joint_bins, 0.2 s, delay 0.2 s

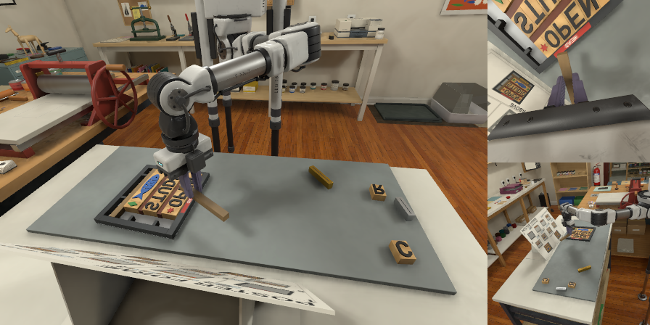R joints -46 99 95 90 81 85 -103, 797 6 111, 0 0 -100, -86 52 0, 16. Torso joints 649. Base. Camera 1160 203 469, -79 -16 -59, -17 98 -4

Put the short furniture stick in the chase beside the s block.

152 126 132 116 128 124 87 20 128 128 128 128
